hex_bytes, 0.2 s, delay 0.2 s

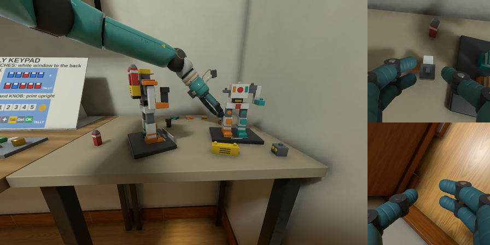R 172 663 -373, -17 78 -60, -57 42 71, 25, tips 0 -22 145, 12 21 147, -12 21 147. L 132 96 461, 67 74 4, 9 -2 -100, 30, tips 0 24 146, 12 -23 147, -12 -23 146. Base. Head 16 17. Camera 938, 0 29 96, 100 0 0

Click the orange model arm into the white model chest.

800800800800800800CBD80080080080080080080080080085A7F87B37F554A8B8C3C800800800800800800800800800800800800800800
